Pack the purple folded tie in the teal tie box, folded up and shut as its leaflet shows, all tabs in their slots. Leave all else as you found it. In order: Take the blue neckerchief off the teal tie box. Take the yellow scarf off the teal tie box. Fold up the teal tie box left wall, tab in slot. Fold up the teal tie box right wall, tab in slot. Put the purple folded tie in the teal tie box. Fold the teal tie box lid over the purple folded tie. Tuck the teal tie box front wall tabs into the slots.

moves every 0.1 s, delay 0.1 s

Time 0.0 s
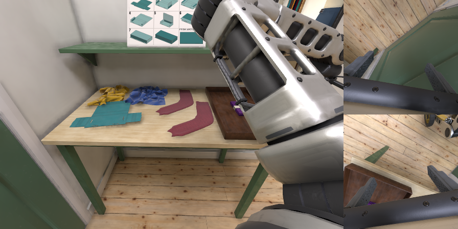C533 R590569337500600500421500438110e520497325 L365588264500600500421500438110e379540194 E462533

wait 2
R501500499500501500500
R502499497499503499500
R503498495498504498500
R503496493497505497500
R504495491496507497500
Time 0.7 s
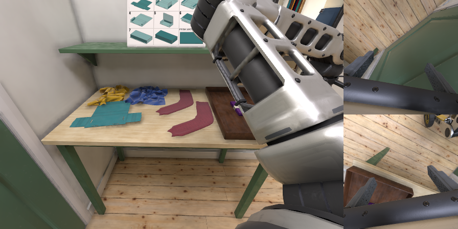C533 R590568336502600498419501442110e519498325 L365588264500600500421500438110e379540194 E462533

R505494489496509496500e495512505
R506494488495511495500
R506492486495513494500
R505490485495514493500e493516505
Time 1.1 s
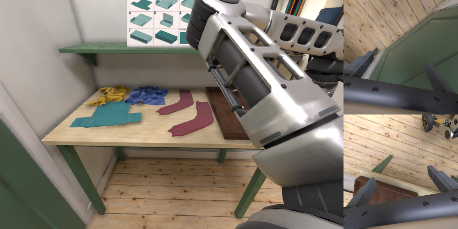C533 R592566331507599492412502452110e518502327 L365588264500600500421500438110e379540194 E462533

R505488484494516492500e492519506
R504486483494518491500e492519505
R503484482494519490500e491521505
R501483481494520488500e491525505
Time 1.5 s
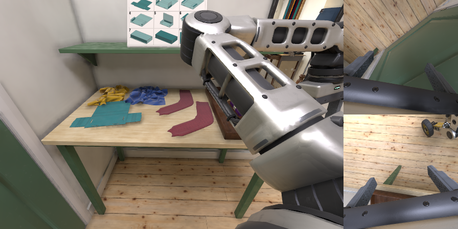C533 R595560323517596480403512478110e513512329 L365588264500600500421500438110e379540194 E462533

R500482482495521486500e491527504
R497480483496522485500e491528503
R494478484497523484500e492530503
R491478484497524482500e493533502
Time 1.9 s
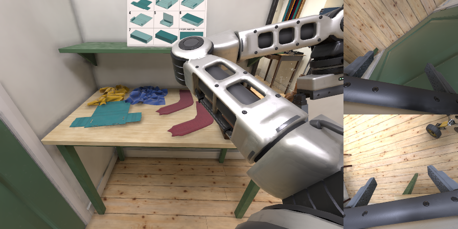C533 R594551316528590466406532508110e509524331 L365588264500600500421500438110e379539194 E462533

R488478485498525480500e491536500
R485478487500526478500e494536499
R481479488501526476500e495538497
R477481489503525474500
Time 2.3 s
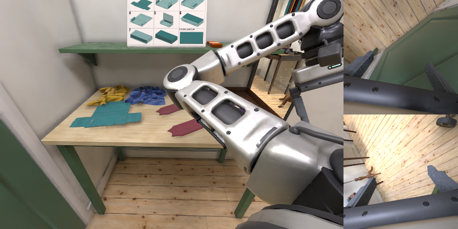C533 R589542310537580454425556536110e507535330 L365588264500600500421500438110e379540194 E462533

R474483491504524473500
R471487492506524472500
R469490493508523470500
R466492496509520468500
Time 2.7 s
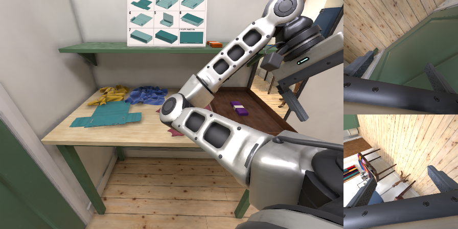C533 R578535306549566443471574560110e504553327 L365588264500600500421500438110e379539194 E462533

R465490501508513468500e506543483
R465486509505503471500e508537484
R466481516499494475500e508528487
R465479520493488479500e508522490
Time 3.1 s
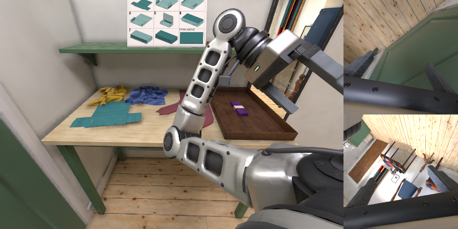C533 R563531307565546439517568571110e506571320 L365588264500600500421500438110e379540194 E462533

R461480521489486480500e509520491
R456483520487486479500e511519491
R451487518483487479500e514518492
R448490516478490479500e518516496
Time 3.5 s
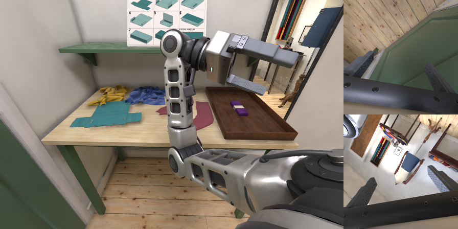C533 R545522315586514450526570566110e510580315 L365588264500600500421500438110e379540194 E462533

R447494515471495479500e523513500
R447499514466503479500e529510504
R448506512465510478500e532507506
R450511510467517478500e532505507
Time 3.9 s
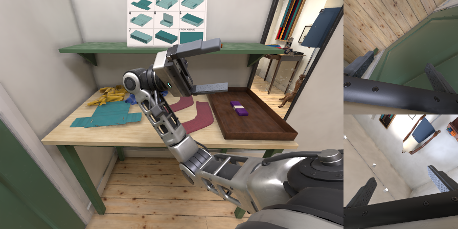C533 R520521322585463462550581532110e523587315 L365588264500600500421500438110e379540194 E462533

R452510504472523479500e528501507
R453504496478527480500e523498508
R453498488484531482500e519495509
R452494481490535485500e515492510
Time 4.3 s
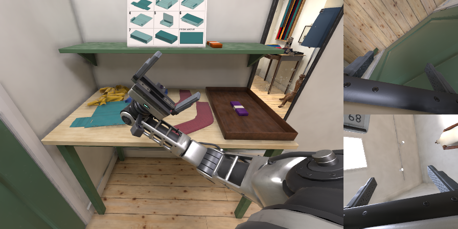C533 R501524323559429461573567488110e531587317 L365588264500600500421500438110e379540194 E462533

R450493476496538488500e512490510
R450496474502541490500e511490510
R450502474506542493500e511490510
R450509476510542496500e510489510
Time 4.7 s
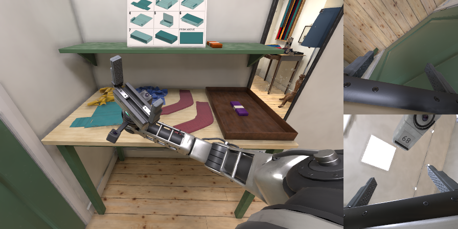C533 R478523312514418444562551440110e537583321 L365588264500600500421500438110e379540194 E462533

R452516479515542499500e510489509
R454521483519542501500e511489509
R457526487522541503500e511489508
R460530491525538504500e511489508
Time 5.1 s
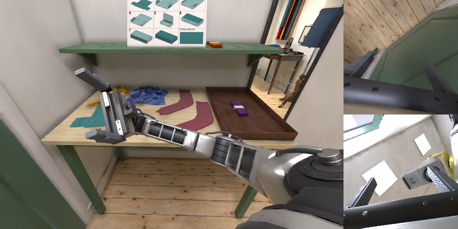C533 R460530304479430432527563427110e540580324 L365588264500600500421500438110e379540194 E462533

R464533495528536506500e510489508
R467536499531534508500e510489507
R470538500535530509500e508487507
R473541497541524510500e503485509
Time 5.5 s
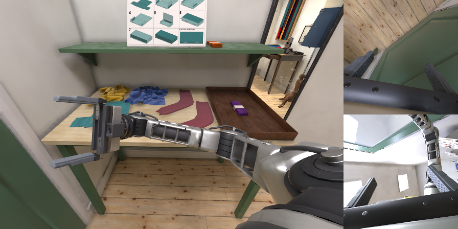C533 R444545300447455428488588454110e544576327 L365588264500600500421500438110e379539194 E462533

R478542491545513510500e495482511
R485538484542500507500
R492535479537490501500
R498534481533485495500
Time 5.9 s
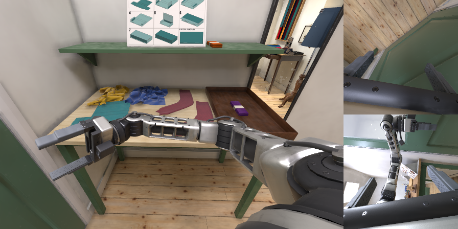C533 R434564295438498422469592522110e539567332 L365588264500600500421500438110e379540194 E462533

R502534488531484492500
R504534497530486490500e477476506
R504532505530488490500e478478504
R505529513529490490500e478477503
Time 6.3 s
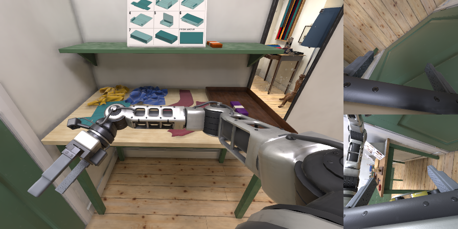C533 R435579291459542419470578556110e529557335 L365588264500600500421500438110e379540194 E462533

R505525520528491489500
R506521525527493489500
R505516528526495490500
R505511530524496491500
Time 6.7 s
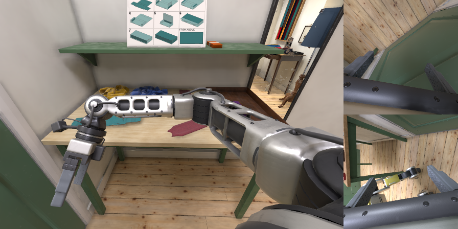C533 R437590300477577440473554580110e521546335 L365588264500600500421500438110e379540194 E462533

R505507531523497492500
R504503531522498492500e491483498
R504500530520499493500
R504498528517500494500
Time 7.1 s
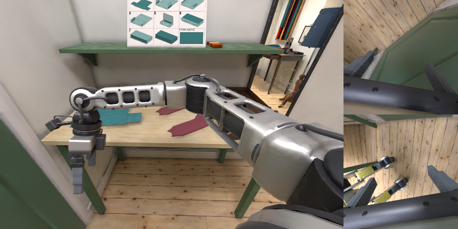C533 R439592312488593466474531592110e518540335 L365588264500600500421500438110e379540194 E462533

R503496526515500495500
R503495523514500495500
R502494519512501496500
R502495515509501497500
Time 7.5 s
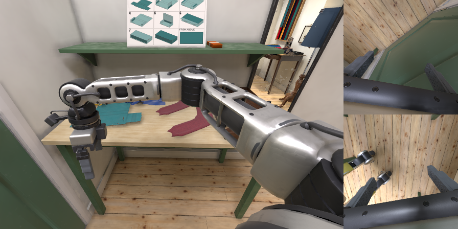C533 R441591323497599488475510596110e515534334 L365588264500600500421500438110e379540194 E462533

R502496511507501498500
R501497507505500499500
R500498503
hold
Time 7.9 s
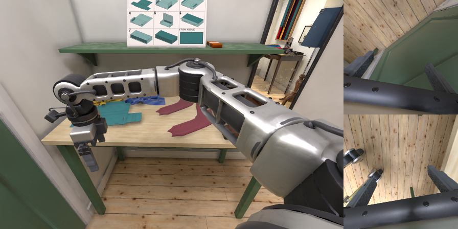C533 R441589328500600500477500597110e514531333 L365588264500600500421500438110e379540194 E462533

hold
R500500500
hold
R500501500500500500490 L503500503500495500460
R500502500 L511501511500483500460
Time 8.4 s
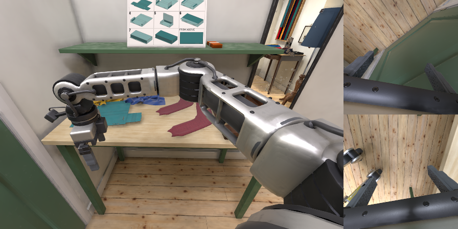C533 R441589329500600500476500597110e514531333 L365588265500600500422500438110e379540194 E462533

R500502500 L520502520500471500460
R500503500 L526503526500462500460
R500503500 L529503528500457500460
R500503500 L528502529500455500463
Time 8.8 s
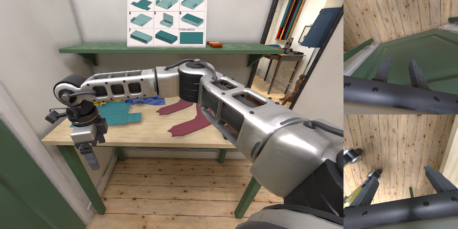C533 R441590329500600500476500597100e514531333 L375589275500600500466500406028e380541203 E462533

R500502500 L526502530500454500500
R500502500 L522503530500454500500
R500502500 L519503529501454500500
R500502500 L515502529501454500500
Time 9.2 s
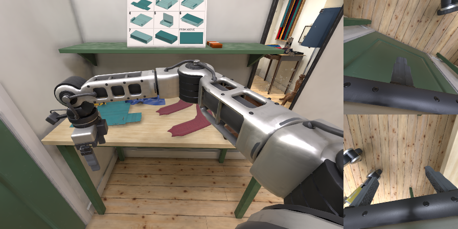C533 R441591329500600500476500597100e513532333 L385590288500600500533500406000e382543216 E462533

R500502500 L511502530500454500500
R500503500 L508503531500455500500
L505503530501456500500
R500502500500501499500 L503502527501459500500
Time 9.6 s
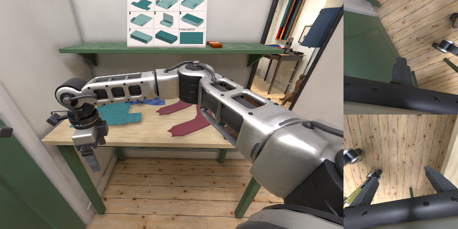C533 R441592329500600500476500597100e513532333 L389592301500600500585499447000e388544229 E462533

L503502523500464500500
R500502500500500500500 L503502519500471501500
L502501513500480501500
L500500506
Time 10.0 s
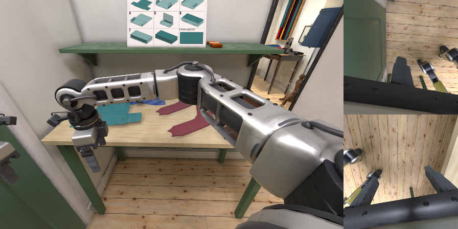C533 R441592329500600500477500597100e513532333 L390592309500600500599500486000e392543236 E462533

L500500502501498500500
hold
hold
B500500499
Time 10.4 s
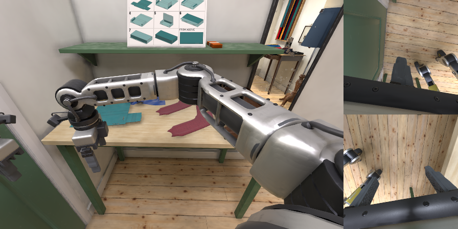C533 R441592329500600500477500597100e513532333 L390592310500600500600500491000e393543238 E462533

B501500493
B503500483
R500501500 L500500500 B505500473
R501501501 B507500464
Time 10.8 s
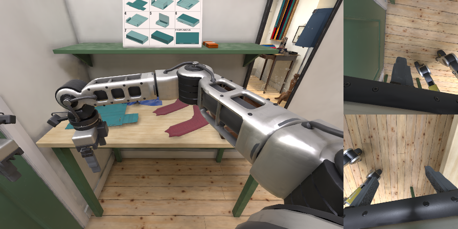C533 R441592329500600500477500597100e512532333 L390592310500600500600500490000e392543236 E462533

L501500501 B508500455
B509499447
R501500500 B511499440
B512499433
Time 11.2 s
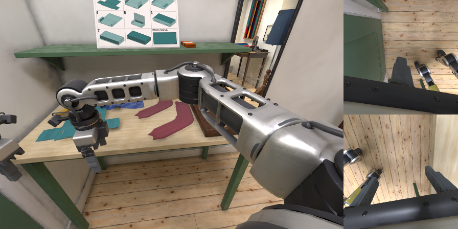C533 R442592329500600500477500597100e511532333 L390592310500600500600500490000e393543235 E462533

B513499428
B513499424
B514499422
B514499420
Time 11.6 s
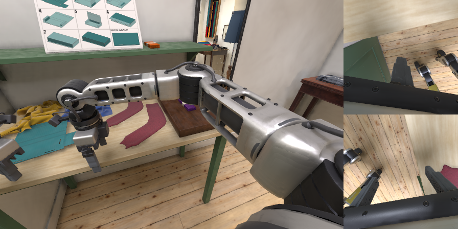C533 R442592329500600500477500597100e511532333 L390592310500600500600500490000e393543234 E462533

L500500501 B514499420
B514499421
B513499423
B513499426
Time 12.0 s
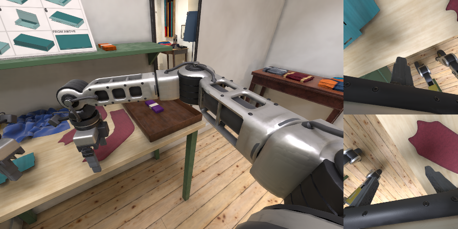C533 R442592329500600500477500597100e511532333 L390592310500600500600500490000e393543234 E462533

B512499431
L500500499 B511500437
B510500443
B509500451
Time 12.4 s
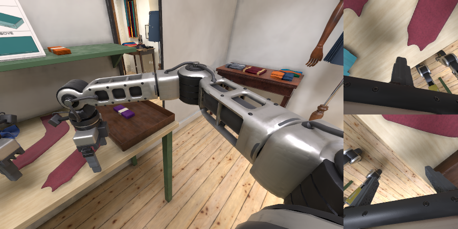C533 R442592329500600500477500597100e514532334 L390592310500600500600500490000e393543238 E462533

B507499459
B506500468
L500500499 B504500478
R499500499 L499500499 B502500488
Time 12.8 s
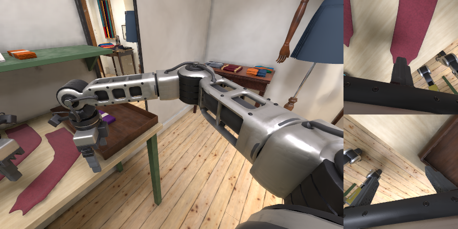C533 R442592329500600500477500597100e514532333 L390592310500600500600500490000e393543238 E462533

R499500499 L499500499 B501500498
B504500509
R499500500 B508500520
L499501500 B513500531
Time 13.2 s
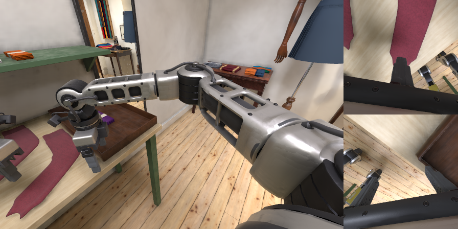C533 R441592329500600500477500597100e514533333 L390592310500600500600500490000e393543238 E462533

R499500500 L499500499 B517501540
R499500499 B521501549
B525501558
R499500500 L499501500 B528501565
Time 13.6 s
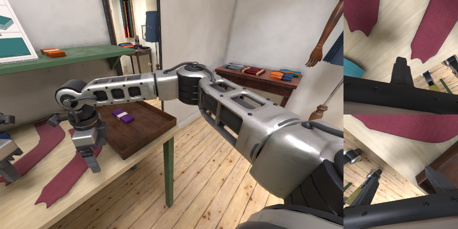C533 R441592329500600500477500597100e516532332 L390592309500600500600500490000e393543239 E462533

R499500500 B530502570
B531503575
L500500499 B532503578
B533502579
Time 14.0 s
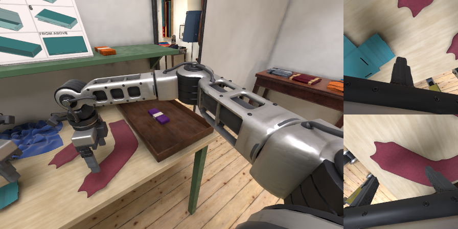C533 R441592329500600500477500597100e513532333 L390592309500600500600500490000e392544237 E462533

B533502578
B533502577
B531502574
B529502569
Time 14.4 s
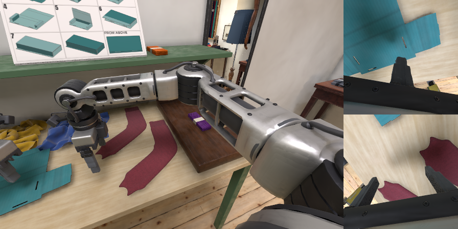C533 R441592329500600500477500597100e517532332 L390592309500600500600500490000e394544239 E462533

B526502563
B523501555
B520501547
R501500500 L501499501 B516501537
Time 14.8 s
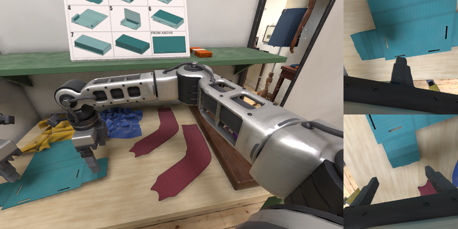C533 R441592329500600500477500597100e513532333 L390592309500600500600500490000e392544237 E462533

B511500527
B507500517
R502500501 L502499501
R501500501
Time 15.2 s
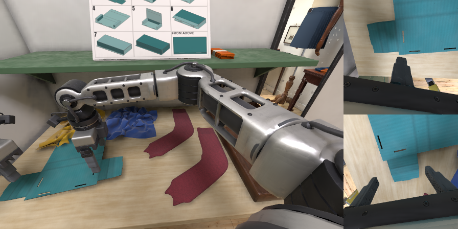C533 R441592329500600500477500597100e513532333 L390592309500600500600500490000e392543237 E462533

hold
hold
hold
E503502
E521512
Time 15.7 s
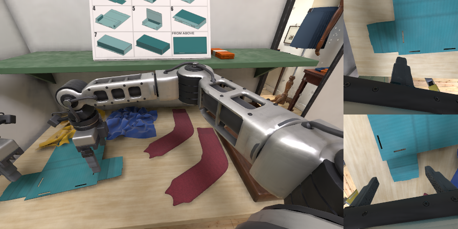C533 R442592329500600500477500597100e513532333 L390592310500600500600500490000e392543238 E462533

L500500500 E547527
E570540
E573543
E554532
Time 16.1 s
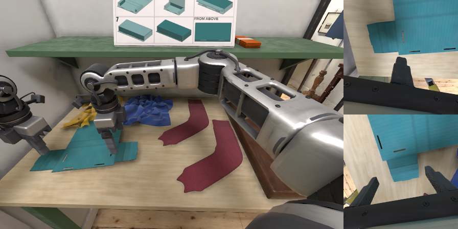C538 R458591337500600500492500600100e529531331 L404590326500600500597500475000e395541255 E471538

hold
hold
hold
hold
